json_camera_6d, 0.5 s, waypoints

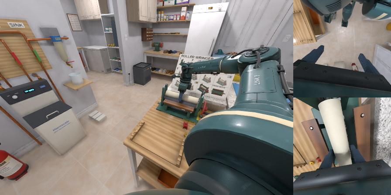R 246 -4 699, 0 82 57, 49 -50 72, 53. L -241 68 64, 0 82 57, -78 35 -51, 110. Base. Head -39 34. Camera 510, 0 -82 -57
{"right": {"position": [0.246, -0.004, 0.699], "rotation": [-0.873, -0.280, 0.399, 0.487, -0.497, 0.718], "gripper": 0.053}, "left": {"position": [-0.241, 0.068, 0.064], "rotation": [0.624, 0.442, -0.644, -0.781, 0.354, -0.514], "gripper": 0.110}, "base": [0.000, 0.000, 0.000], "head": [-0.674, 0.601]}

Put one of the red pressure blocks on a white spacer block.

{"right": {"position": [0.247, -0.049, 0.651], "rotation": [-0.806, -0.341, 0.484, 0.592, -0.459, 0.663], "gripper": 0.035}, "left": {"position": [-0.241, 0.068, 0.064], "rotation": [0.624, 0.442, -0.644, -0.781, 0.354, -0.514], "gripper": 0.110}, "base": [0.000, 0.000, 0.000], "head": [-0.674, 0.601]}
